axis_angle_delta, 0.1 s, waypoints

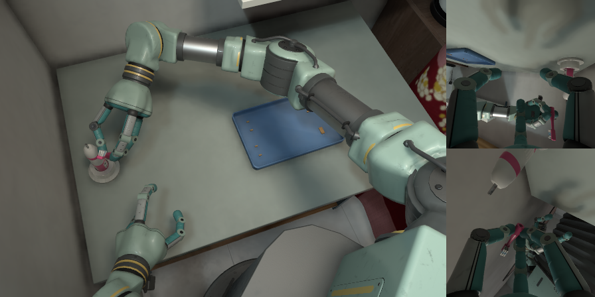R 550 -110 989, -20 89 -41, -95 -28 -15, 4, tips 0 -18 146, 3 4 145, -6 4 146. L 430 -73 928, 33 -76 -56, 55 64 -54, 74, tips 0 45 146, 39 -23 147, -39 -22 147. Camera 238 26 1616, 19 -38 -91, -86 -52 4

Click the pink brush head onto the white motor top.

right position: 4.5 0.4 0.5; rotation: 0.70 0.34 -0.63 20.7; gripper: 5.1; thumb: 0.0 3.8 -2.9; index: -3.9 -2.5 -5.1; middle: 4.1 -2.4 -5.1
left position: -0.1 0.0 0.0; rotation: -0.26 -0.17 -0.95 0.1; gripper: 7.5; thumb: 0.0 0.0 0.0; index: 0.0 0.0 0.0; middle: 0.0 0.0 0.0
